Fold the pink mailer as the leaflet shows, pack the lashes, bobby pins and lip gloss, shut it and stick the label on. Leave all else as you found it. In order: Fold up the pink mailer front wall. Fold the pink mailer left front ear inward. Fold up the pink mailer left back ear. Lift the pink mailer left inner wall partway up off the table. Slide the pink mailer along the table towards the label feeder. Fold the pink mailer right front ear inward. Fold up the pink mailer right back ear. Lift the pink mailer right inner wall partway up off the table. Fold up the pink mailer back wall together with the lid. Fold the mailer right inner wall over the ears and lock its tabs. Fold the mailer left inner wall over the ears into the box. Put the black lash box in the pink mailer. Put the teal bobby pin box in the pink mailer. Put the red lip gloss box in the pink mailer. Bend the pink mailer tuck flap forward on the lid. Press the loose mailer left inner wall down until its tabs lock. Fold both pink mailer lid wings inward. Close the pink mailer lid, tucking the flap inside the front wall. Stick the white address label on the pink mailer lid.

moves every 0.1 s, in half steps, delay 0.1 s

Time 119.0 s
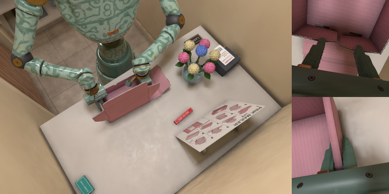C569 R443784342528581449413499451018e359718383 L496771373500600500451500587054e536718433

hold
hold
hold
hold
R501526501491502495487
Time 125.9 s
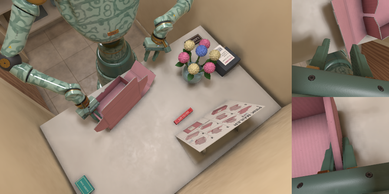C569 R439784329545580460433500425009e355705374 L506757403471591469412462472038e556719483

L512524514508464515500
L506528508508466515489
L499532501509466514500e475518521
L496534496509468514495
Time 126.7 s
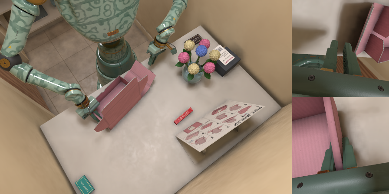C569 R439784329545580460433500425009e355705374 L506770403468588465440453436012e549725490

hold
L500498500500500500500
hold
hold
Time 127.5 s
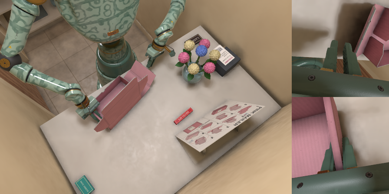C569 R439784329545580460433500425009e355705374 L504772401468588465441453435012e547727488

L456488451486500512500
L469496466486500512521
L465506462482500516500
L453516448480498519523
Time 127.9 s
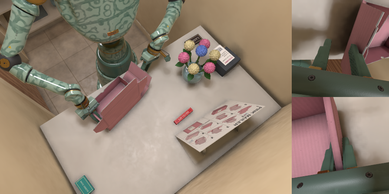C569 R438784328544581460433500426009e355705374 L496770392462582458445443439035e541731483

L448508444481498518500
L448500447484500515512
L456494454492500506500
L463488460503500497500
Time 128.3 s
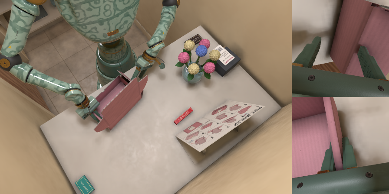C569 R439784329544580460433500425009e355705374 L486772381453571448453430447069e533735479

L469486466514500488500
L471490470520500481494
L473498473526500475500
L479506478530500473495
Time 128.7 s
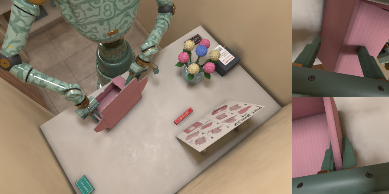C569 R439784328544580460433500426009e355705374 L479769374458577453448437442063e527736467

L488514486527500471500
L495522493526500466500
L500524500520500464500
L503522503516498463494
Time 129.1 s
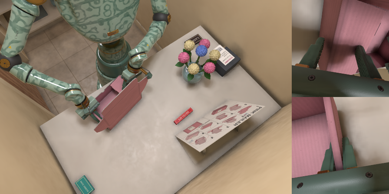C569 R439784328544581460433500426009e355705374 L476772370478593470437463432058e518734449

L504526504510496460500
L506528505507496460494
L506526508504494460500
L507522510503492462492
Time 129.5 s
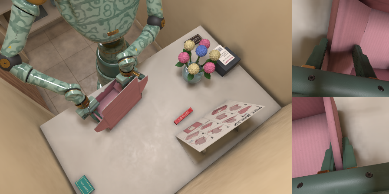C569 R439784329544580460433500425009e355705374 L477777371502597476432484429046e512734445

L506518511506492462500
L506512511504492463488
L510504507489498474500
R500500497 L513502504475504483490
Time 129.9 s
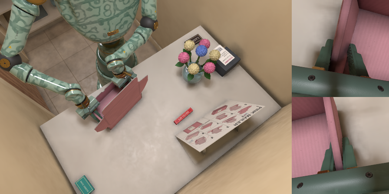C569 R439784329545580461434500425009e355705374 L478780372529593479434504425028e503733443

L513512504474504484490
L510528504479500481490
R500498497497500497500 L506532503488498483500
L507534504494500486500
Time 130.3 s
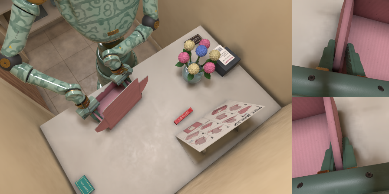C569 R439784329543581461433500425009e355705373 L479780372539584462433498426020e506734446

L507536504
hold
L507534504507498501500
hold
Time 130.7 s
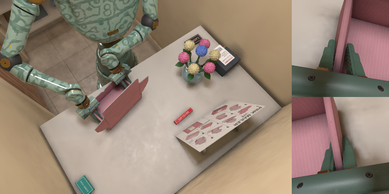C569 R439784329543581461433500425009e355705373 L479780372545578457432498426020e505734446

hold
hold
L507534504507500501490
Le510498493
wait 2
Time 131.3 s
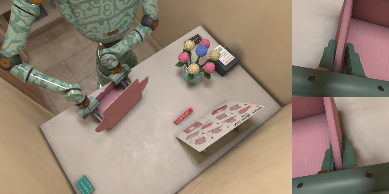C569 R439784329543581461433500425009e355705373 L479780372545578457433498426020e505734446

hold
hold
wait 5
L504526504520496508500
L500518503533492514504
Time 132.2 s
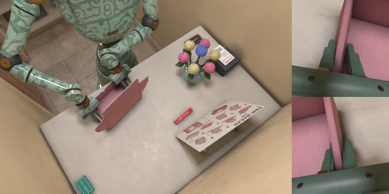C569 R439784329543581461433500425009e355705373 L479780372545578457433498426020e506734446

L497510503540490515500
L496500502540490513500e466482466
L496496502530492509500e484480464
L497498500519496504504e502480466
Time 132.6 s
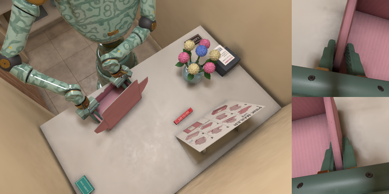C569 R438784328544581461433500426009e355705373 L478781373538589476436507424020e502733443

L499502501511496500512e503482470
L499502501513494495500
L499500501510494495500
L501498501497502500500
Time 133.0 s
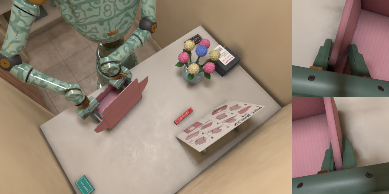C569 R439784328544580460433500426009e355705374 L478781373540590483438513423032e502730438

L507498501485506505490
L511498502478510507500
L510502501477510504490
L504514501480506492490
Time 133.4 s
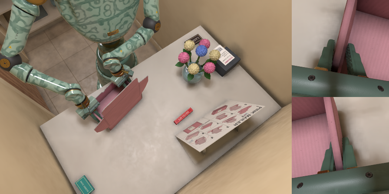C569 R439783329545580460433500426009e355705374 L479780373536589471434502425019e507732441

L503524500484502485500
L501528501488500483500
L503526503491498489500
R501498499 L503520503497498494495
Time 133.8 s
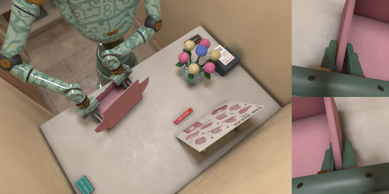C569 R439784329543581460433500426009e355705374 L479782372543580459432499426016e509732442

L503516503501500499490
hold
L501516501501500499493
L501516501501500499494
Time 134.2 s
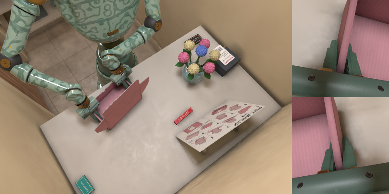C569 R439784329543581460433500426009e355705374 L480782373544580459433499426012e509733443

L500516500501500499494
L500516500501500499495
hold
hold
hold
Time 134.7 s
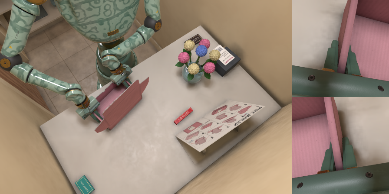C569 R439784329543581460433500426009e355705374 L480783373544580459432500426010e509733443

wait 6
L503520497
L505526494500500500500
L505528494
L505532494500500500504
hold
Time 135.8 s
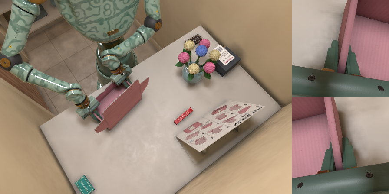C569 R439784329543581460433499426009e355705374 L480783373544580459432500427010e509732442

L507532495500500500510
L507530495500500500503
hold
hold
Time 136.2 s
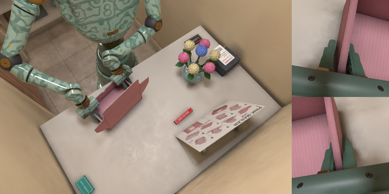C569 R439784329543581460433500426009e355705374 L479784373541582460431499427020e510732442

hold
hold
L510522495495498493487
hold
L508524494495498493500
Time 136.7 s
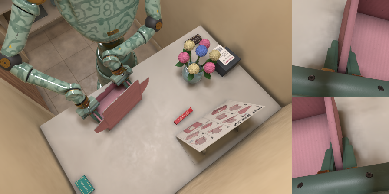C569 R439784329543581460433499426009e355705374 L479784373541582460431499427010e510732442

hold
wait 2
L508522494495498493510
L508522494495498493504
hold
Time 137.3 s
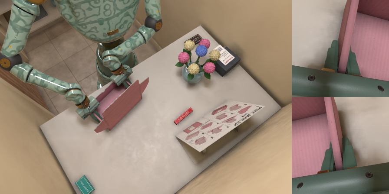C569 R439784329543581460433499426009e355705374 L479784373542582460431499427010e510732442

L510522495
hold
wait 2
L511516497
L511508497
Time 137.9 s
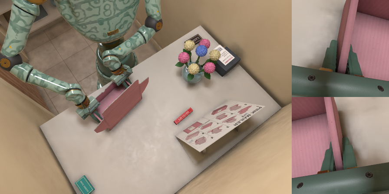C569 R439784328543581460433499426009e355705374 L479784373541582460431498427014e510732442

hold
L510510495495498493496
hold
hold
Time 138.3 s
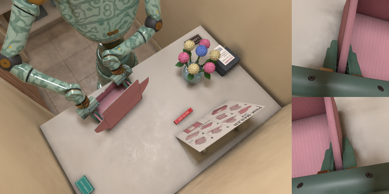C569 R439784328544581460433499426009e355705374 L479783373542581459432499427011e510733443

L508512497498498496497
hold
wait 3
R501498501 L503504497504500501520
R501496501 L499490499509500508500
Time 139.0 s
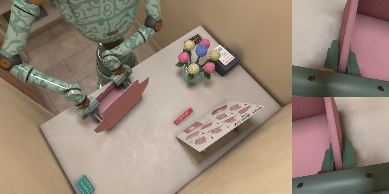C569 R439784328544581460433500426009e355705374 L479783373542581460432499427010e510733443

L486458512513498515500
L474424525519498520500e476508514
L471406528524500525500
L484408523524498525500e447506511
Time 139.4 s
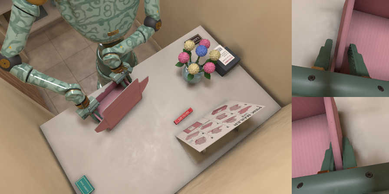C569 R439783328545580460434500425009e355705374 L476773376532590470432499427030e506734445

R501500499501504499500 L520434537516488521500e459514533
R503500497500510500500 L553460557508476512500e478522559
R506498497500516500500 L576484574502468507500e490526578
R508498497499520499500 L584494580502464507500e489524585
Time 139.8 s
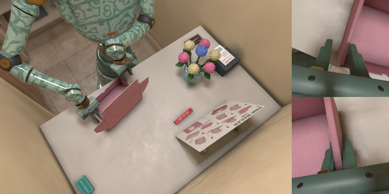C569 R439783328544580459431500427009e355706374 L479761382522596481438498422030e500737451

R508500497499522499500 L584502580503464506500e482518587
R510500495500522500500 L584502580503464506500
R508498494500522500500 L585502582503464503500
R510498495500524500500 L585500582503464503500
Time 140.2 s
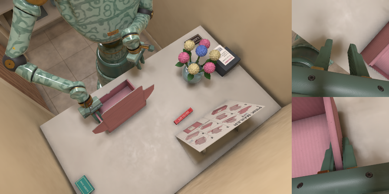C569 R441783327537580453421500438009e358710376 L496760399520597486459496409030e498740469

R511500497499524499500 L585500582503464503500
R511500500500522500500 L582502582503464503500
R508498500500518500500 L582502582503464503500
R506500500500512500500 L582500582503464503500e478494542
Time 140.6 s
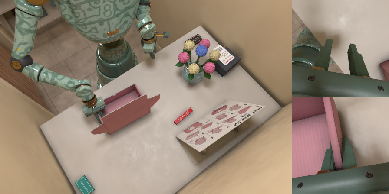C569 R443783326529580447412500452009e362715378 L513760415520598493483496402030e495741483

R503500500499506499500 L582500582501464501500e480494533
R503500500499502499521 L582500582503464500500e488496527
L584500580503464500500e498496520
R500496503501500501500 L585500579503462500516e503498511
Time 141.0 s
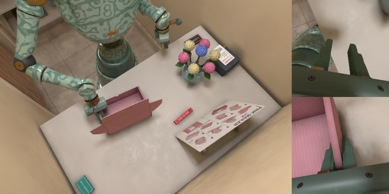C569 R444783326526580445409500457011e364717378 L530761431519598499508497400030e492740490

R495482512510502504500 L591500573504462498500e511502494
R489466520517502508500 L594500560504464498521e520506472
R488458525523502510500 L602500548504464498500e531510446
R488452525526502513500 L608502537503466497517e543510439
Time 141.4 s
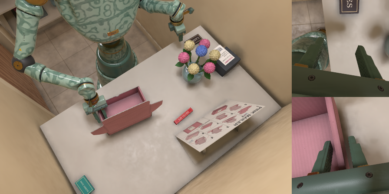C569 R443780328523584450409500458030e363715377 L549761446518598505534499406062e493740489

R490434526530502514500e502462466 L604516529503470497500e569504479
R485420519532500513500 L593536523503476497500e586496536
R462434494524500509500 L561568516501486499500
R438460467514498502500 L529588510500494497500
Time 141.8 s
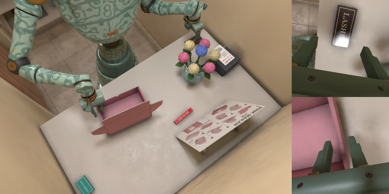C569 R440767333515593467409500459030e363708371 L569765451517598511553501415079e506741484

R422476449507498498500 L506564505
R419480446506498497500
R420480448504500498500
R427480452504500498500
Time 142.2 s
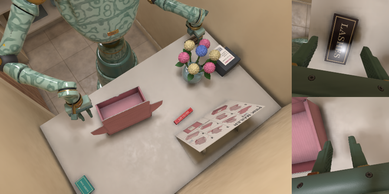C569 R426761325515596475409503458030e353699370 L573777453517598512555500417079e512738496

R454486471
L500500500
R499500499500500500500
hold
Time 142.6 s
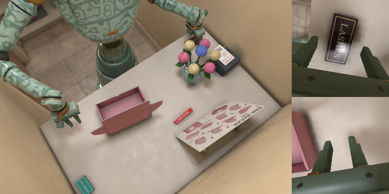C569 R416758318516596477409505458030e348695372 L573777453518598511555500417079e512738496

hold
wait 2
R499500501
R497498503
hold
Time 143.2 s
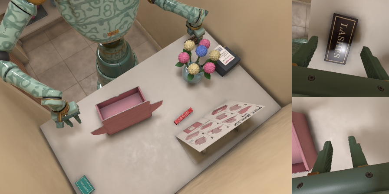C569 R416758318516596477409505458030e348695372 L573777453518598511555500417079e512738496

hold
R500500500
hold
R500500500 L500512500
L500536500500502500500
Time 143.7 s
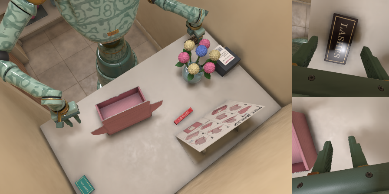C569 R416758318516596477409505458030e348694372 L573777453518598511555500417079e512738496

L501548501500502500495
L501542501500502500500e512492519
L500526500
L500512500
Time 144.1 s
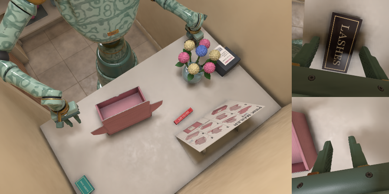C569 R416758318516596477409505458030e348694372 L573786453518598511554500416074e514737499

hold
hold
L500498500500500500474
hold
hold
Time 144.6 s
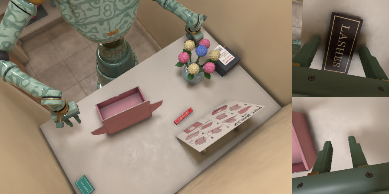C569 R416758318516596477409505458030e348694372 L573786453518598511554500416060e515737500

L499500501
L499500501500500500497
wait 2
L500496500
L500488500
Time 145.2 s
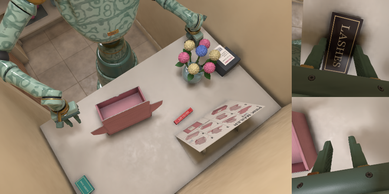C569 R416758318516596477409505458030e348694372 L573786453518598511554500416049e514737500

L500460500
L500438500
L500450500
hold
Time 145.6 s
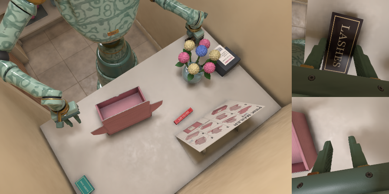C569 R416758318516596477409505458030e348694372 L573779453518598511554500416049e513738498

L501498501
hold
hold
Re505522510
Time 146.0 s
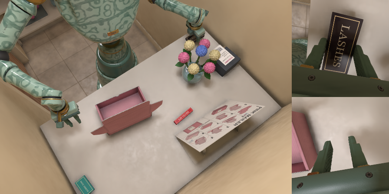C569 R416758318516596477409505458030e348694372 L573777453518598511554500416049e513738496

Re511546521
Re515560528
Re522564529
Re530566533 Le506498505
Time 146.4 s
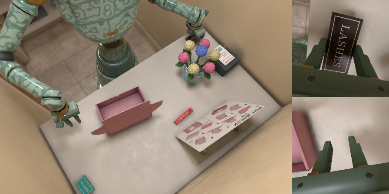C569 R416758318516596477409506458030e350702375 L573777453518598512554500416049e513738496

R499500499e538568535
Re548568536
Re557568536
R499500501e567566537
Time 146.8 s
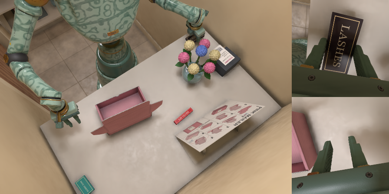C569 R416758318517596477409506458030e357716382 L573777453518598511554500416049e513738497

Re575562537
R499498499e585554535
Re593546532
R500500500e600536530
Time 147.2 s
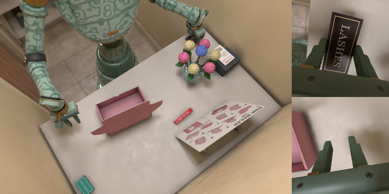C569 R416758318517596477409506458030e372728390 L573777453518598511554500416049e513738497

R500500500500502503500e601528526
Re603516522
R503498500e580508514
Re540502507
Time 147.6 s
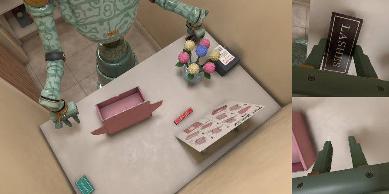C569 R415758318517596477409506458030e392734395 L573777453518598511554500416049e513738497

hold
hold
hold
hold
